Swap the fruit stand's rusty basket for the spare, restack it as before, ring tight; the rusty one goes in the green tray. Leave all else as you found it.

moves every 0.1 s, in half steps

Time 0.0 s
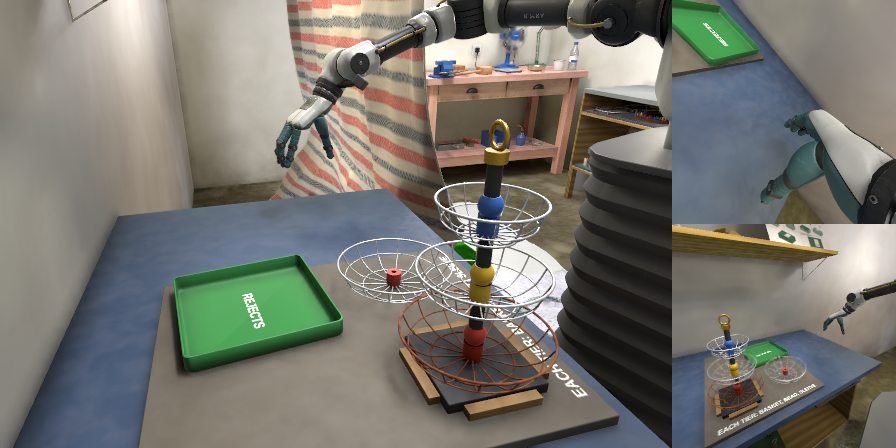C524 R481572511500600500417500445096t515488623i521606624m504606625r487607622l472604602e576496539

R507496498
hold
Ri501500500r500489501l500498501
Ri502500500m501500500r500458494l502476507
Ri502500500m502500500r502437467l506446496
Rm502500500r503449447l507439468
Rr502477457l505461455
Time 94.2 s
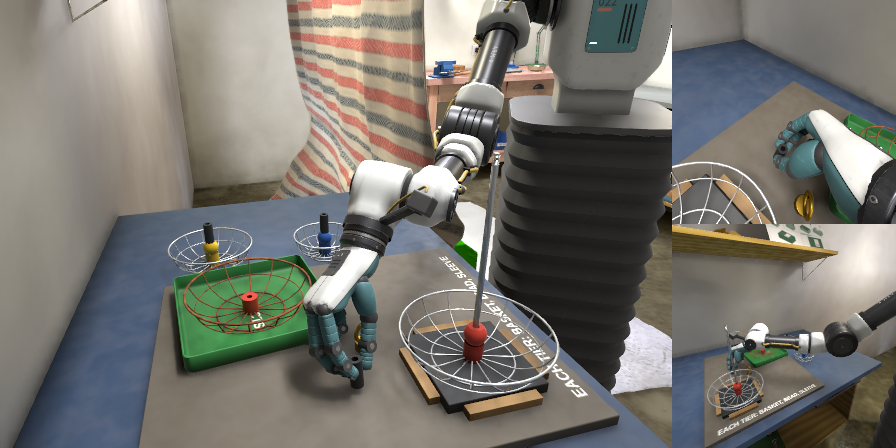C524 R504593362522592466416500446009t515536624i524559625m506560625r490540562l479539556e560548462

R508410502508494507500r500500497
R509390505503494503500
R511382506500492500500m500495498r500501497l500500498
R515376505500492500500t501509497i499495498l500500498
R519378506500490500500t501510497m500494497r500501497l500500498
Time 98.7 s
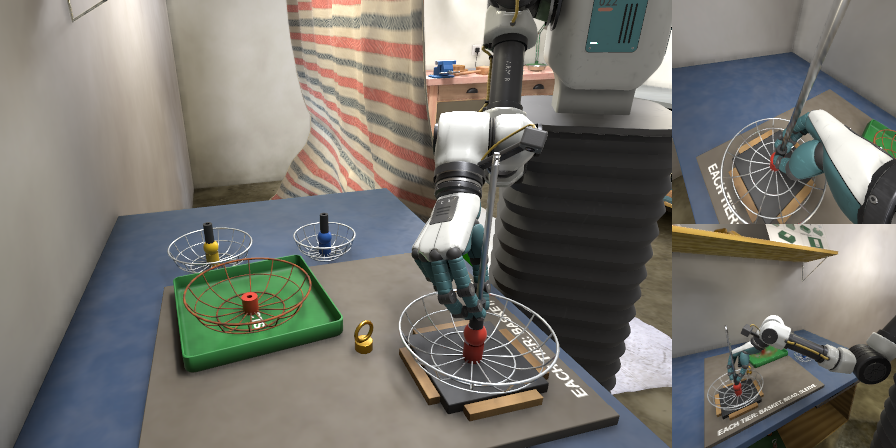C524 R541580371531591472433500426010t515535624i524559625m507560625r490543556l478542551e579562473

Rt500497500i500503500m500504500
Rt500496500i500504500m500504500
hold
Ri500502500m500501500r500499502l500499501
Rt500499500r500498504l500499503
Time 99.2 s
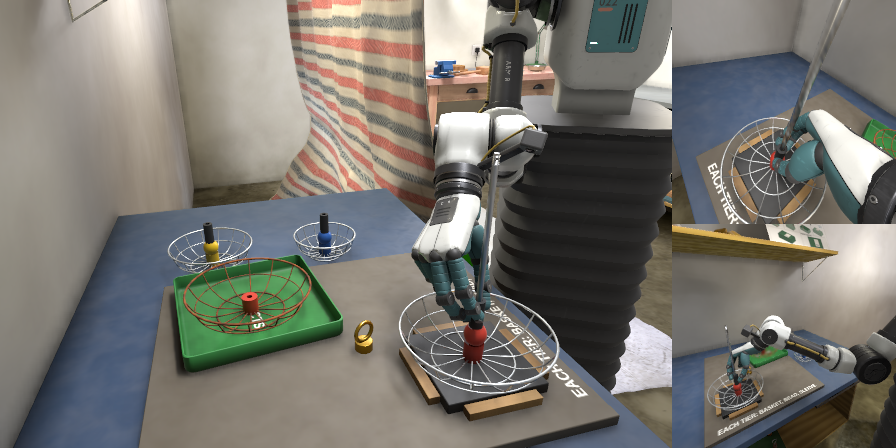C524 R541580371531591472433500426018t515531624i524563625m507564625r490542557l478541551e579562473

Rt500499500r501497505l501498506
Rr500499506
Rl500499502
Rr500500504l500500502
Rr500500502
Rr500500502
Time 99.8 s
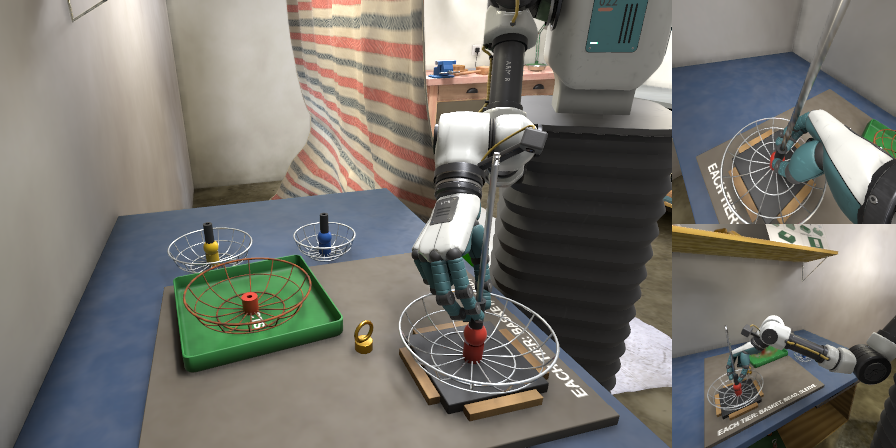C524 R541580371531591472433500426019t515530624i524563625m507564625r490540565l478539557e579562473

R498488506t500498500i500502500m500502500l500500502
R489468513
R481454521i500502500
R474456527500502500500l501500501
R463466536500504500500t500493500i500507500m500507500
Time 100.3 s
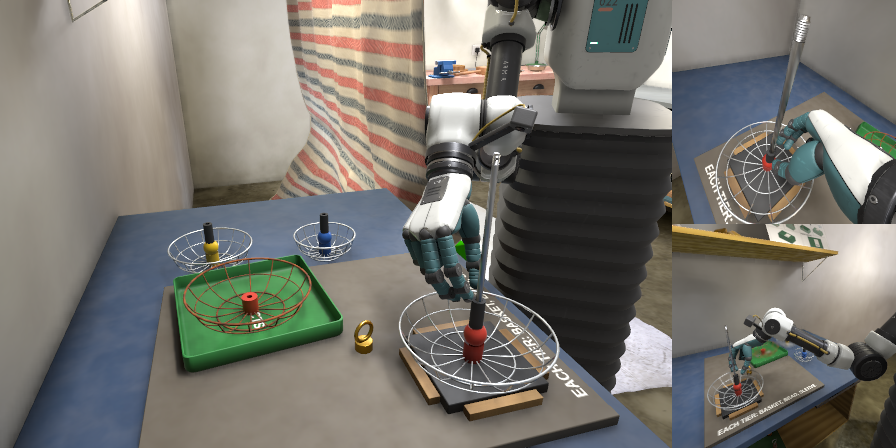C524 R538574374531591471432500426023t515528624i524566625m507566625r490541566l478539559e575562474

R445474547500506500500
R432480556500512500500
R428484561500524500500
R425486564500534500500
R422488567500538500500
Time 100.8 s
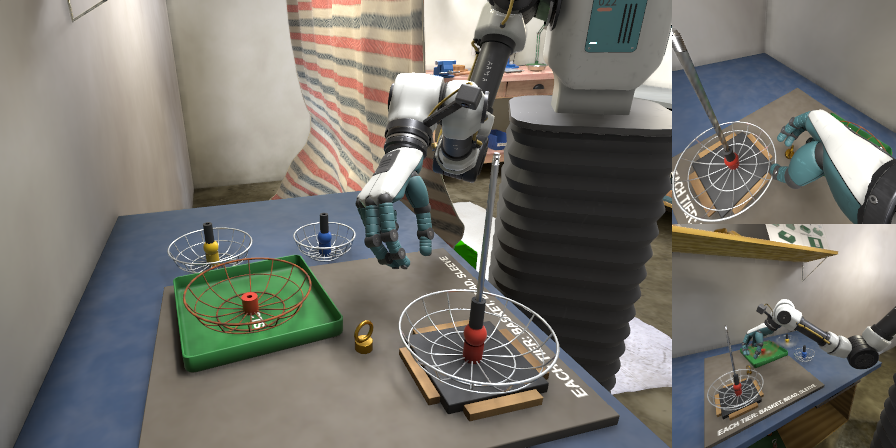C524 R521569387526591467422500438036t515522624i524572625m507573625r490541566l479539560e561563485

R415488569500536500500
R412490570502534501500
R411490572502532501500
R411490572500532500500
R411490574500532500500
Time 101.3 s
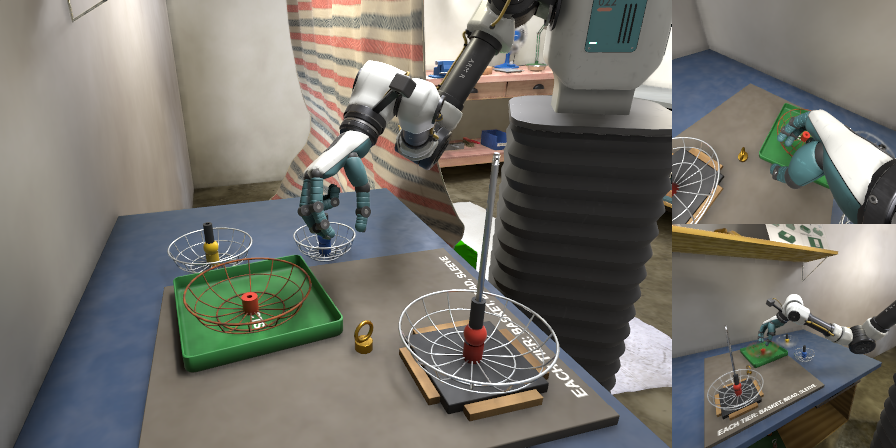C524 R499567403516591461407500463036t515522624i524572625m507573625r490541566l479539560e544559501

R409492574502534501500
R411494574502534501500
R411496574499536502500
R410496576499536502500
R410496578499530502500
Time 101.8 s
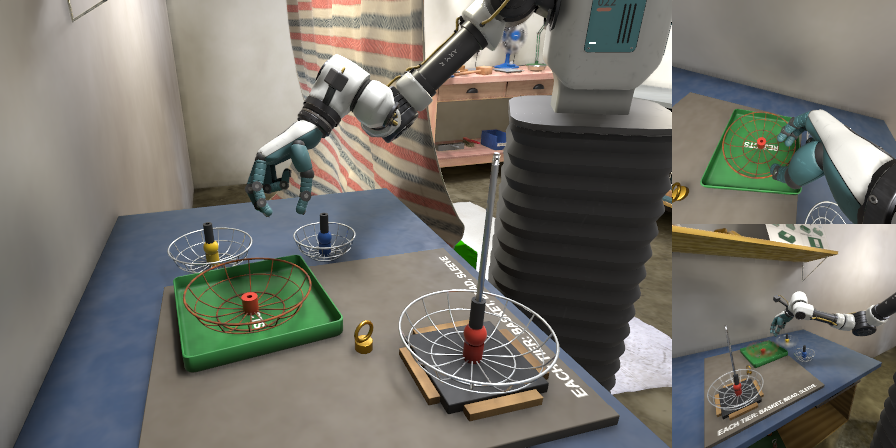C524 R476566420504591459400500491036t515522624i524572625m507573625r490541566l479539560e529547518

R409500580502528501500
R410502582502526501500
R413506581499528502500
R415512580499530502500
R418520577499532502500
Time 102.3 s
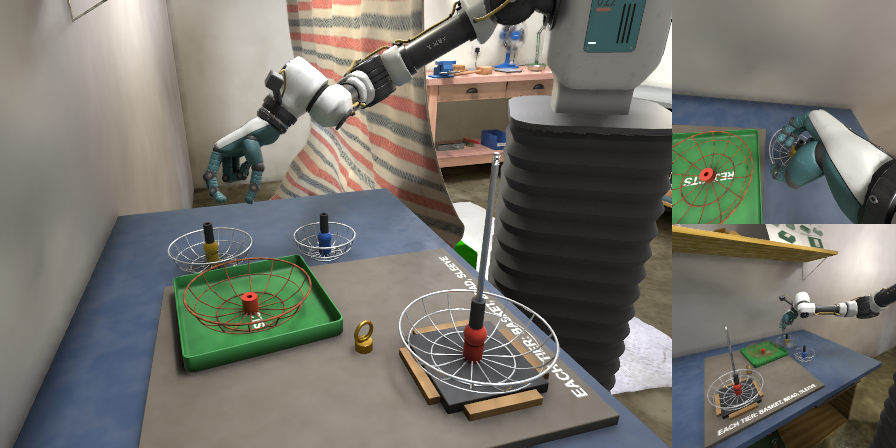C524 R452568438494591460401500514036t515522624i524572625m507573625r490541566l479539560e519531530

R425526570499534502500
R439538560499532502500
R458548545500526500500
R478546529502518501500
R493532515
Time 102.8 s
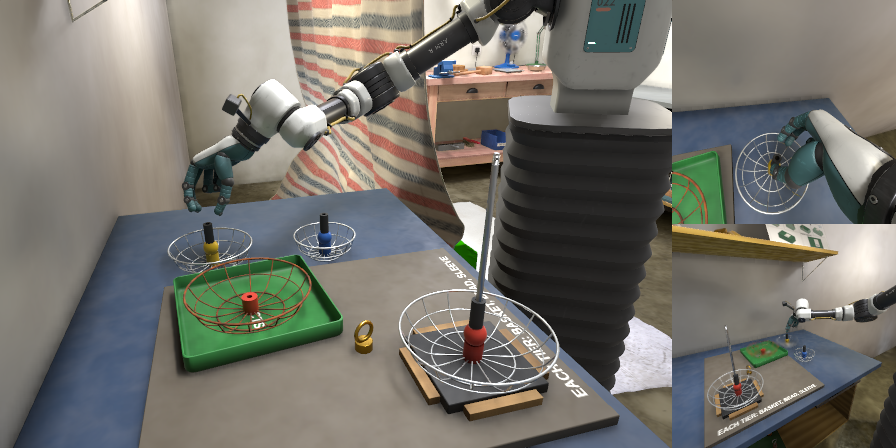C524 R438578450486591462407501537036t515522624i524572625m507573625r490541566l479539560e521536525

R502516507
R504504508
hold
hold
hold
hold
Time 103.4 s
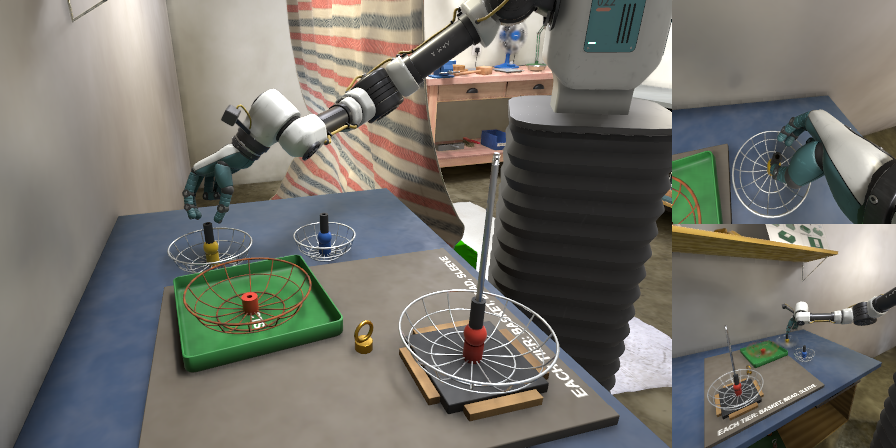C524 R437581450485592463407500538036t515522624i524572625m507573625r490541566l479539560e523539523

R503512505
R503530505
R505552504
R504562506
R504566506
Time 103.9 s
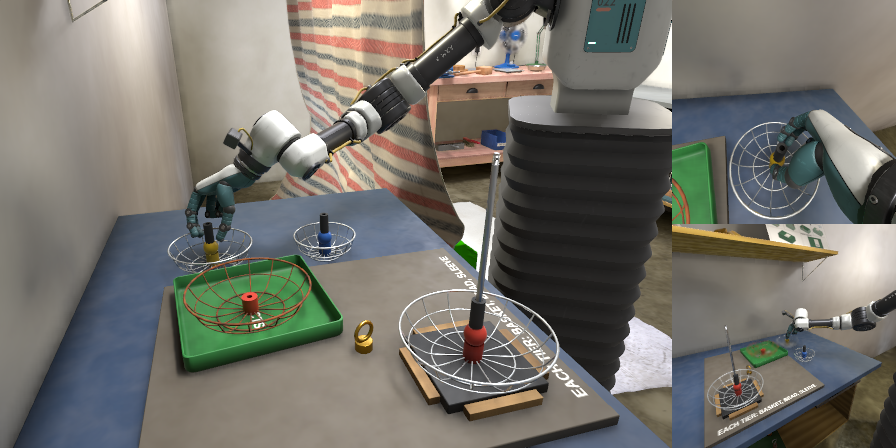C524 R437592450485592463407500538036t515522624i524572625m507573625r490541566l479539560e526544519

R504560506t500505500i500495500m500496500
R504546506
R504528506t500505500i500495500m500496500
R504512506t500504500i500495500m500496500
Rt500504500i500495500m500496500
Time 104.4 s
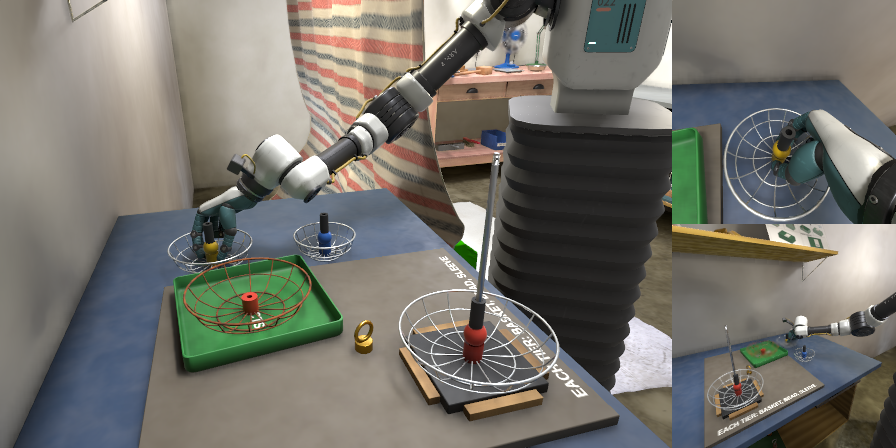C524 R437602450485592463407500538024t515527624i524565625m507567625r490541566l479539560e530548515

Rt500504500i500495500m500496500
Rt500499500i500495500m500496500
Ri500499500m500496500
Rm500496501
Rm500495500
Rt501507499i499495499m500498499l500500499
Rt501513497i499493498m499497497r500500497l500500497
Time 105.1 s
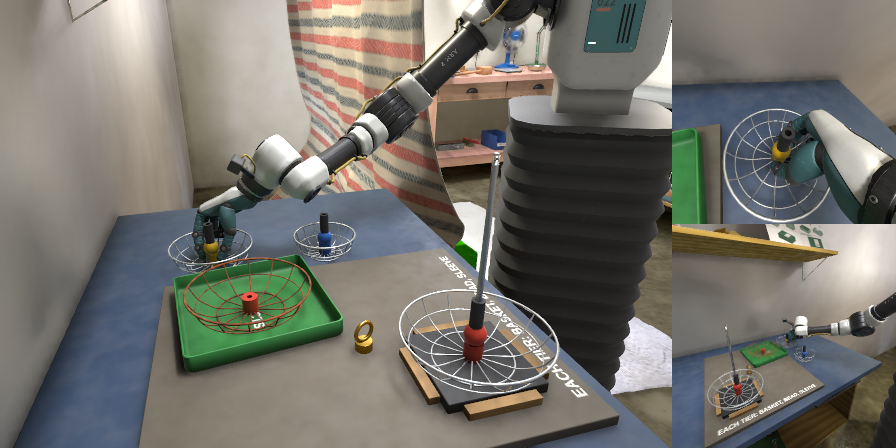C524 R437602450485592463407500538019t515527625i524561625m507561625r490540566l479539559e530548515

Rt501515496i499493498
Ri499493498m500495498r500500497l501500497
Rt501512497r500500497l501501498
Rm500494498l501501498
R503492505r500500497l500500498
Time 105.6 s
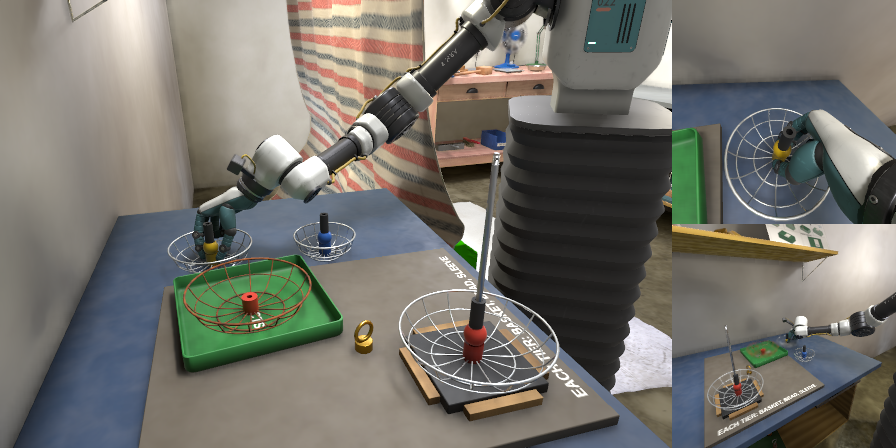C524 R437602450485592463407500538017t514529624i524560625m506562625r490540561l479540555e530548515

hold
Rr500501497l500500498
hold
hold
Rr500501498l500501498
R504492506
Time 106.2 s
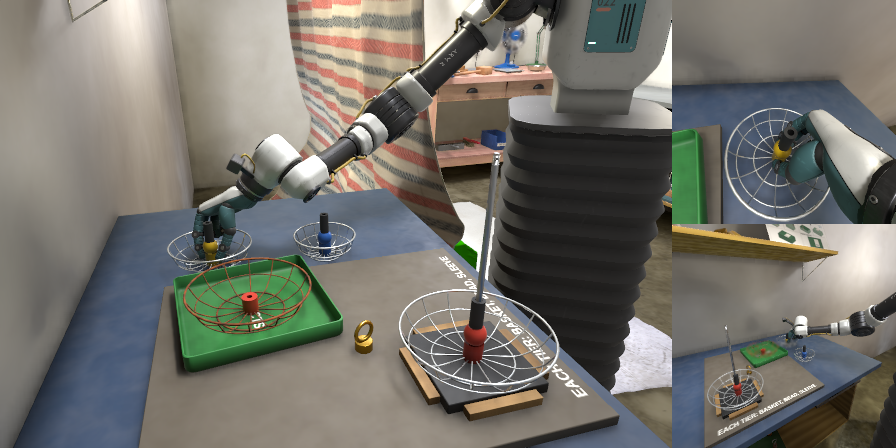C524 R437601450485592463407500538017t514529624i524560625m506562625r490542557l478541552e530548515

R504478506503500499500
R508462501505500497500r499501499l500501499
R521442486504498499500t502513497
R539430471502494501500
R551420458500486500500t502515496i498492497m500493497r500501500
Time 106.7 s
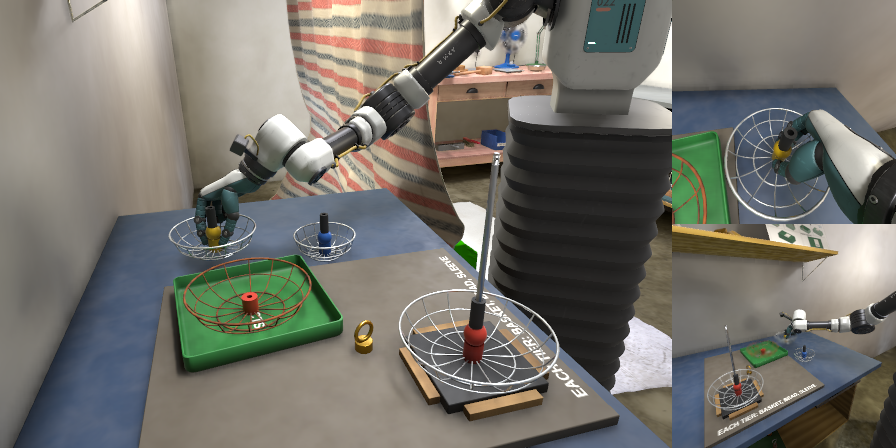C524 R442590445487593465406500535017t515529624i524560625m506562625r490543556l478542551e528546516

R560414450500476500500t502516495i498491497
R563412447500470500500t502517495m500492497
R564412445500468500500
R565412443500470500500
R565414441500472500500
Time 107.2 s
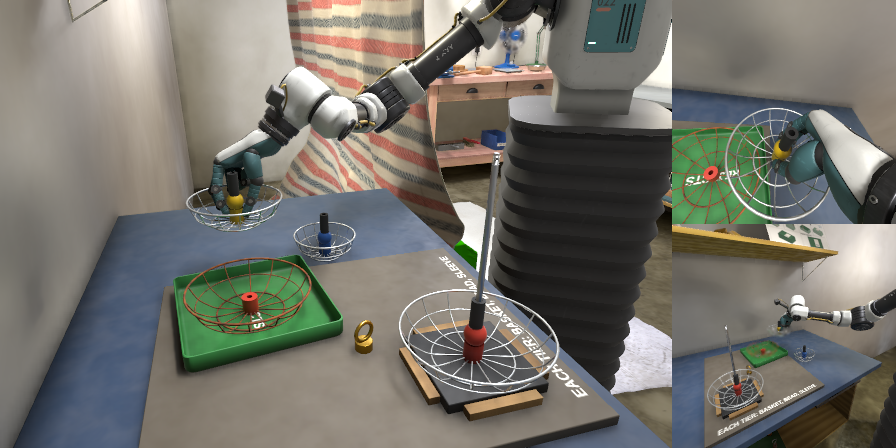C524 R457570430495593463401500511016t515530624i524560625m507562625r490543556l478542551e526543518

R568416440498474499500
R570416441498474499500
R570418441500474500500
R572420441500472500500
R572422439500472500500
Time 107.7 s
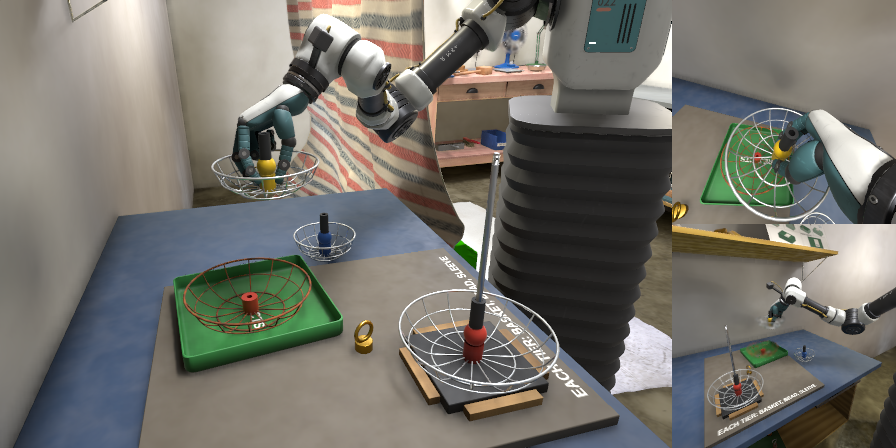C524 R474550414504593463401500488016t515530624i524560625m507562625r490543556l478542551e528545504

R574422440498472499500
R578424441498472499500
R580428442500474500500
R582432442500476500500
R586434442500478500500
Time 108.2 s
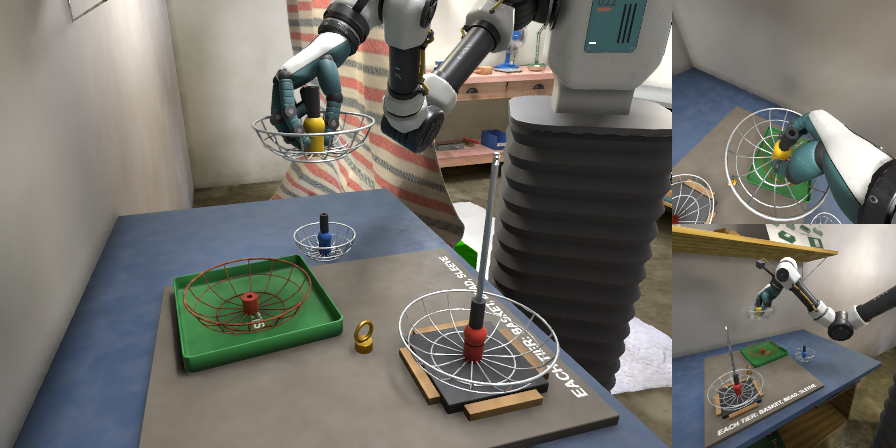C524 R493533398512593465406500467016t515530624i524560625m507562625r490543556l478542551e537545480

R590436443500478500500
R594440442500478500500
R596444445498476499500
R598450445498476499500
R599456446500474500500
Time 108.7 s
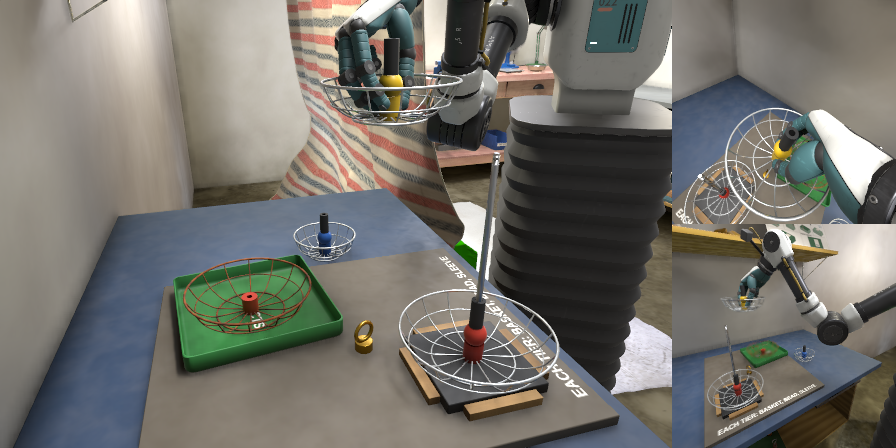C524 R517519384519593468414500449016t515530624i524560625m507562625r490543556l478542551e554539458

R604464445500470500500
R602474445500468500500
R596492451500468500500
R576516461500472500500
R552536475500478500500
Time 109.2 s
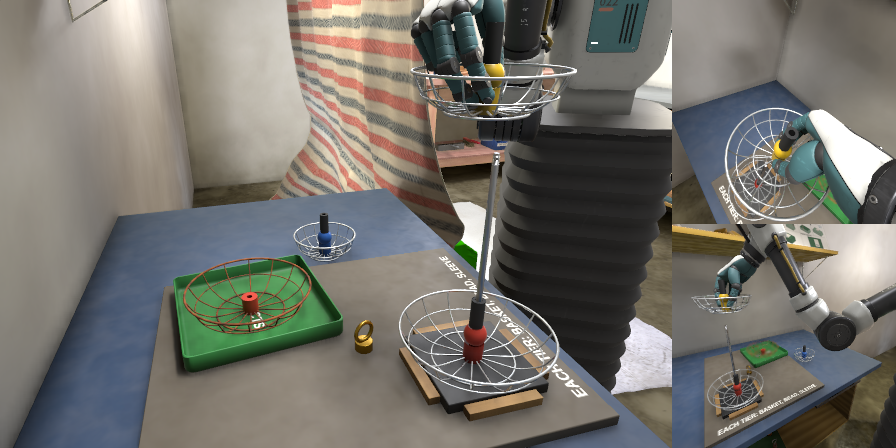C524 R539518372526593474430500429016t515530624i524560625m507562625r490543556l478542551e570534446

R525540489
R509532499498494499500
R503516503498498499500
hold
hold
hold
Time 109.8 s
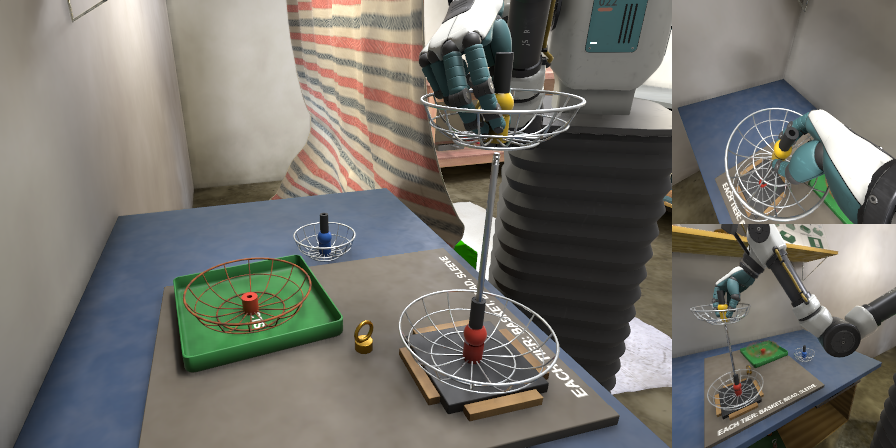C524 R540524371528593474433500426016t515530624i524560625m507562625r490543556l478542551e573538449

hold
hold
R504500501
hold
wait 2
R508502502502500501500
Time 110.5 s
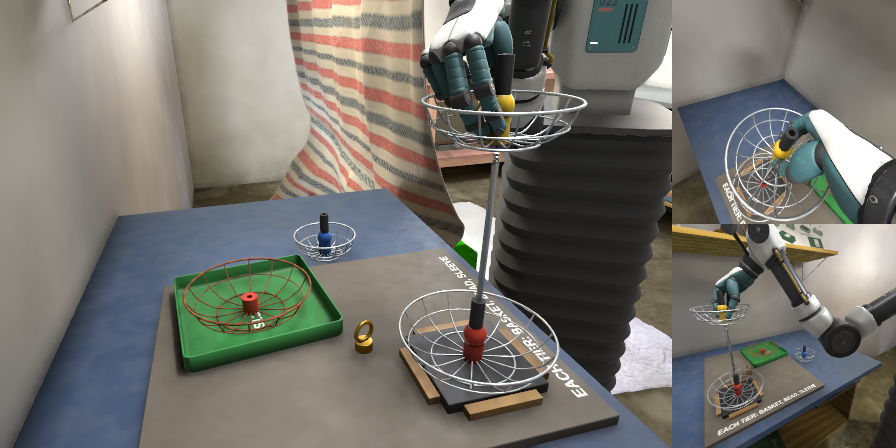C524 R540524370528593474433500426016t515530624i524560625m507562625r490543556l478542551e573538449

R508508502503500503500
R508512502
R506512502
R503514503
R503516503
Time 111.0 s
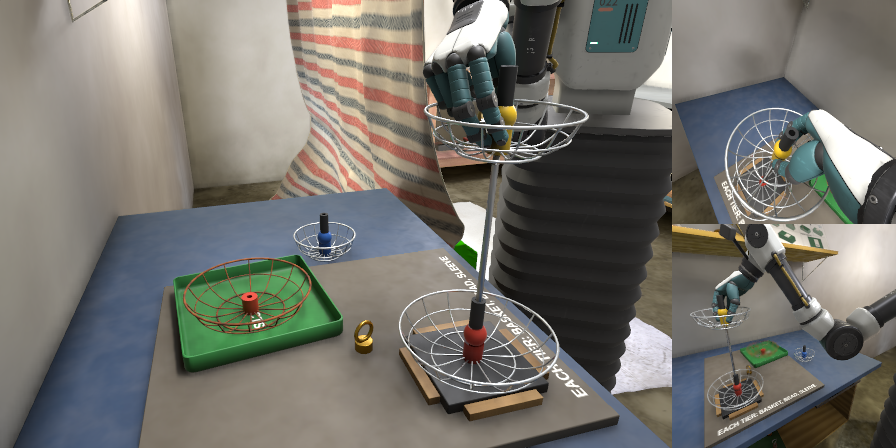C524 R541527370526593476433500426016t515530624i524560625m507562625r490543556l478542551e574540449

R503518503
R503518503
R503518503
R503520503
R503522503
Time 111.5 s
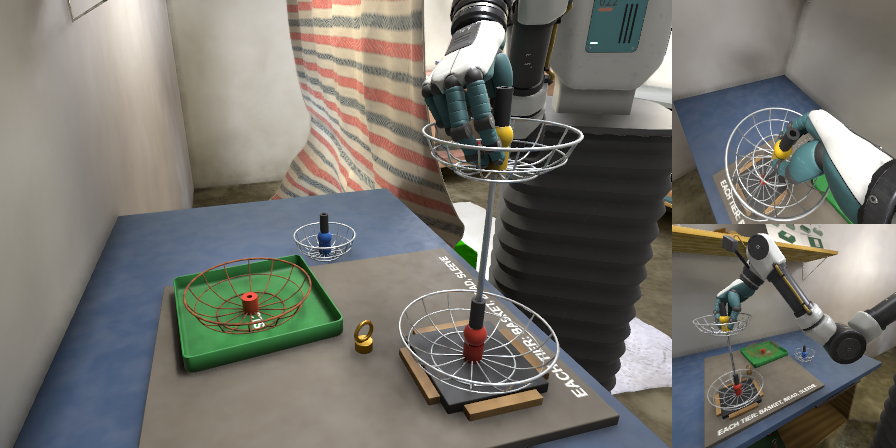C524 R541532370527593476433500426016t515530624i524560625m507562625r490543556l478542551e575543452

R501522504
R503522505
R503518503
R503512503
hold
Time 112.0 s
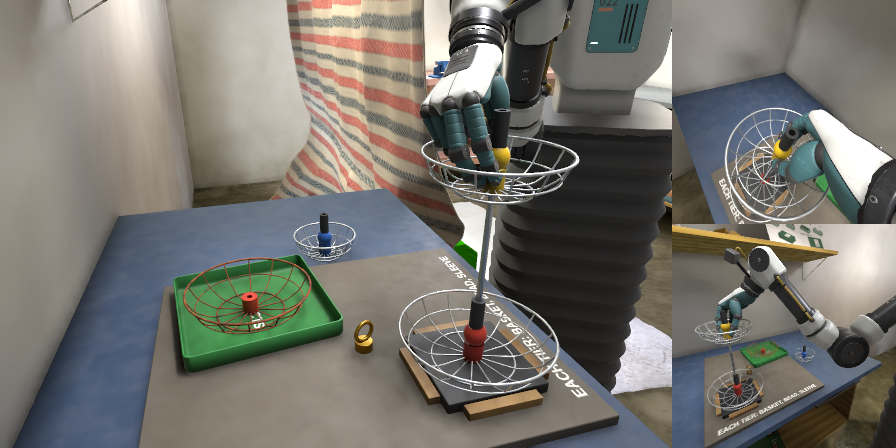C524 R541538370527593476433500426016t515530624i524560625m507562625r490543556l478542551e576546454

hold
hold
R503504503
R503510503
R503516503
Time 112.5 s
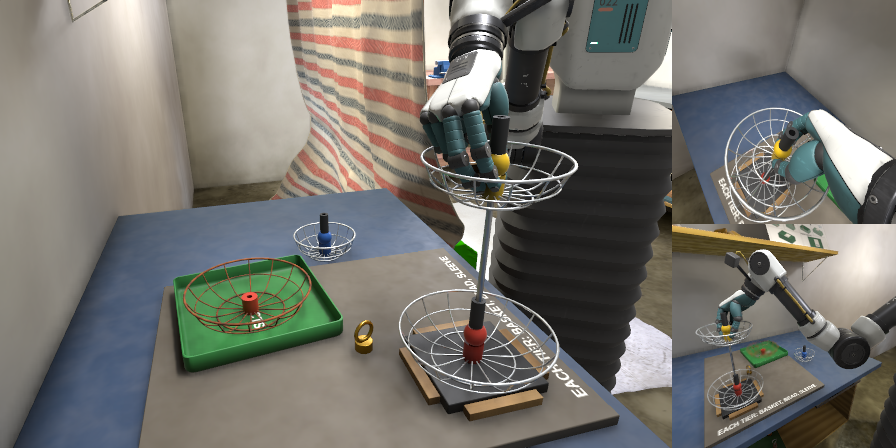C524 R541539370527593476433500426016t515530624i524560625m507562625r490543556l478542551e576547455

R503518503
R503522503
R503530503
R503550503
R503568503498500499500
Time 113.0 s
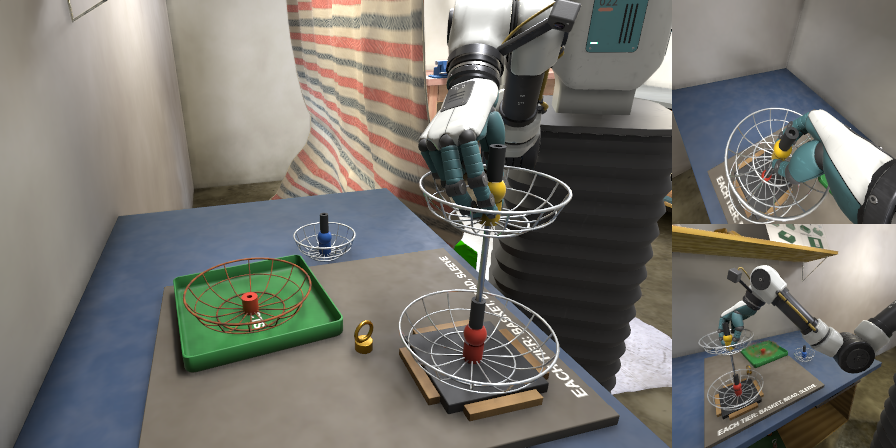C524 R541548370527593476433500426016t515530624i524560625m507562625r490543556l478542551e577550458

R503584503
R503588503
R503586503
R503576503498500499500t500517495i498490497m499493498
R503556503
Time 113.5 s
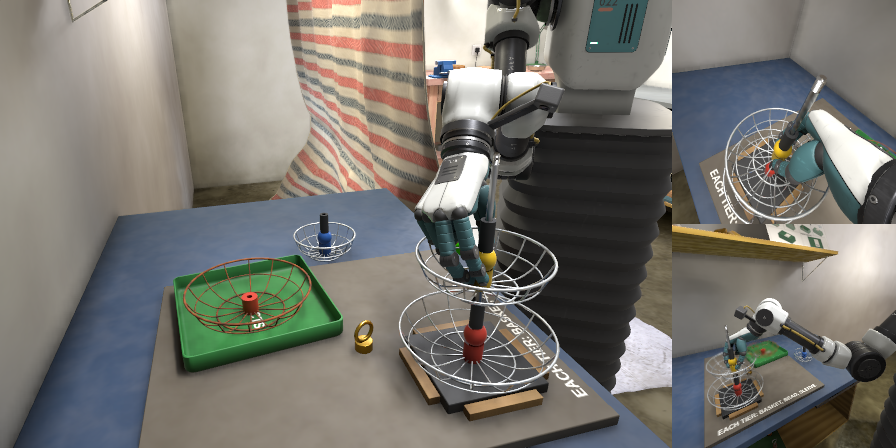C524 R541569370527593475433500426016t514530624i524560626m506562625r490543556l478542551e579558467

R503534503t500512496i499492497m500495498
Rt501504499i500497499m501498499
R503502503t501499500i500501500m501501499
Rt501497500i499504500m500503499
Rt501495500i500505500m500505500
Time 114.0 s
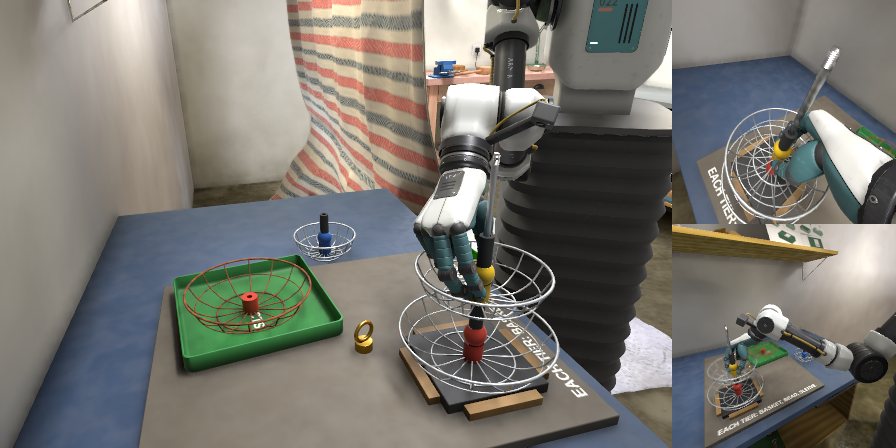C524 R541572370527593475433500426021t515527624i524563626m507564625r490543556l478542551e579559469

Rt501494500i500509499m500507500r500498503l501498504
R504498501t500497500i500507500m500505500r500499503l500499503
Ri500504500r500498506l501498506
Rt500501500r500499504l500499504
Ri500499500l500500502
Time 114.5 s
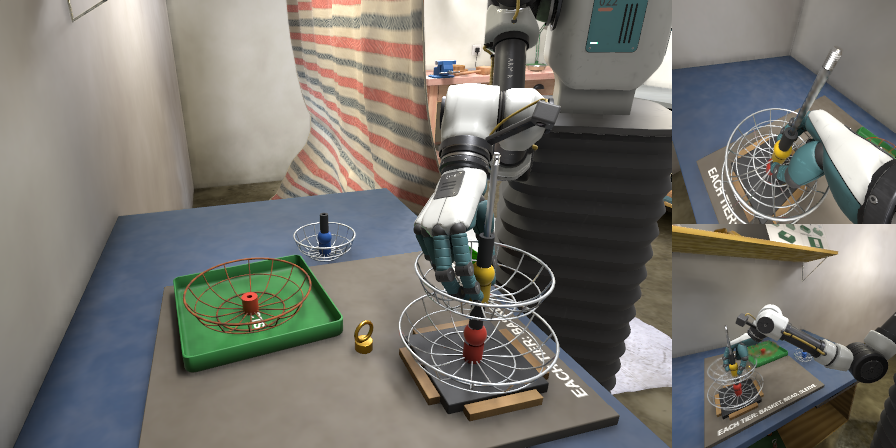C524 R541572370527593475433500426031t515524624i524570625m507570625r490541563l478540557e579559469

Rr500500502l500500502
Rr500500502
Rr500500502
Rr500500502l501500501
R503484503t500498500i500502500m500502500l501500501
R501460504
R494436511r500499501
R481424521
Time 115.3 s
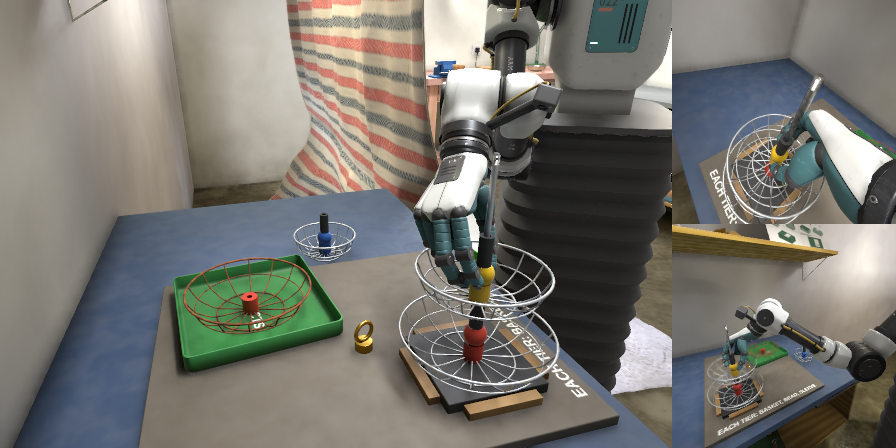C524 R540566371527593475433500426034t515522624i524571625m507572625r490541565l479539559e578558467

R469430536500504500500t500499500i500501500
R461444548502512501500
R458460560504522499500
R454470569506532500500
R448476582506538502500
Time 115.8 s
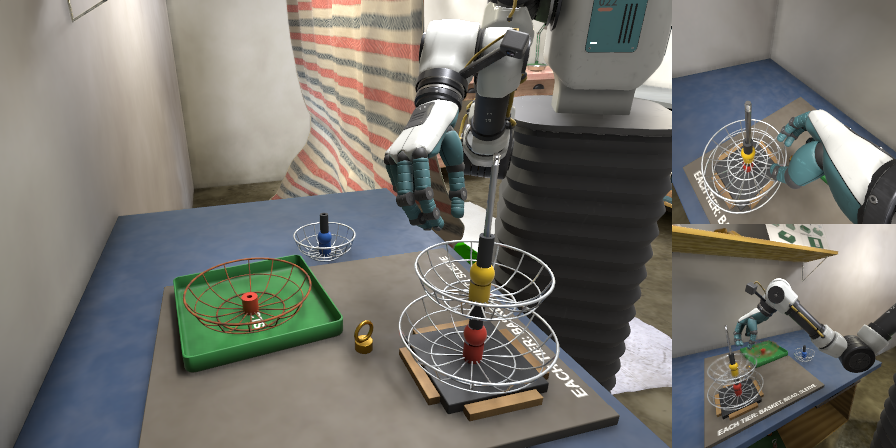C524 R530553383524593473423501436036t515522624i524572625m507572625r490540566l479539559e569557470

R445482592506540502500
R443492599504536501500
R447504599504534501500
R453514594506532500500
R462520586506536500500
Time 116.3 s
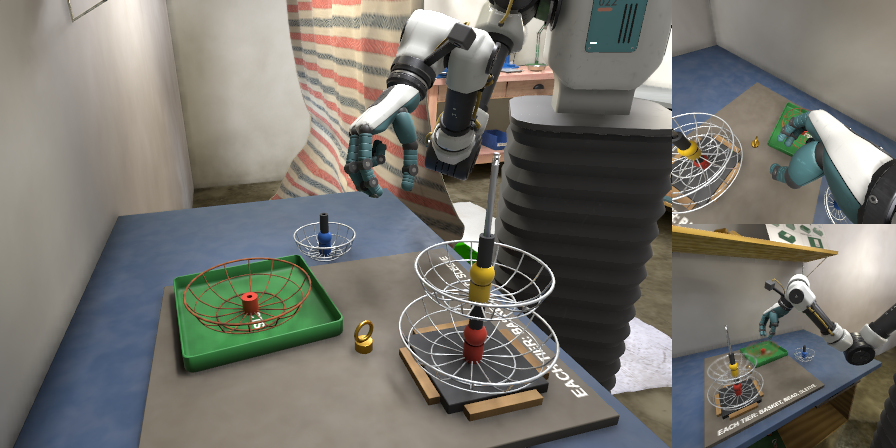C524 R516553406514594471407502463036t515522624i524572625m507572625r490540566l479539559e557561485

R465524583506540502500
R464530585506542502500
R462534591506542502500
R460538597506540500500
R460540598506540500500
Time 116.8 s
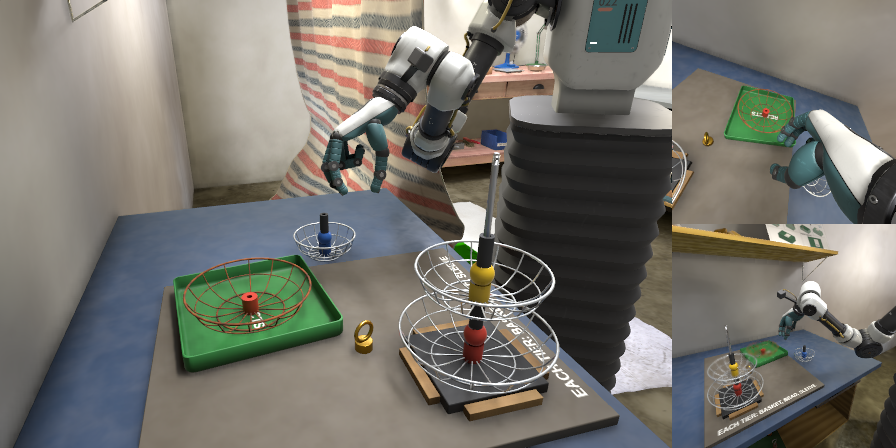C524 R506560427504596472400503497036t515522624i524572625m507572625r490540566l479539559e548562506

R460542597506542502500
R465540590506542502500
R469538583506542502500
R472534575506540502500
R474532567506536502500
